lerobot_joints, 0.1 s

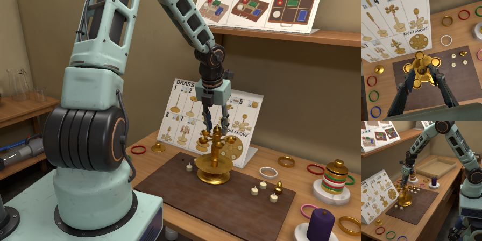R joints -13 29 -29 112 33 26 152, 563 -103 210, 33 -6 -94, -18 -98 0, 44. Torso joints 409. Base. Camera -314 -284 624, 86 31 -41, 35 -94 2
{"j1.pos": -12.8, "j2.pos": 29.1, "j3.pos": -29.0, "j4.pos": 111.9, "j5.pos": 32.8, "j6.pos": 25.7, "j7.pos": 152.0, "grip.pos": 32, "t1.pos": 408.9, "forward.pos": 0.0, "left.pos": 0.0, "turn_left.pos": 0.0}

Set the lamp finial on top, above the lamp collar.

{"j1.pos": -13.6, "j2.pos": 27.5, "j3.pos": -29.9, "j4.pos": 113.3, "j5.pos": 32.1, "j6.pos": 25.8, "j7.pos": 152.3, "grip.pos": 32, "t1.pos": 409.0, "forward.pos": -0.1, "left.pos": -0.1, "turn_left.pos": 0.0}
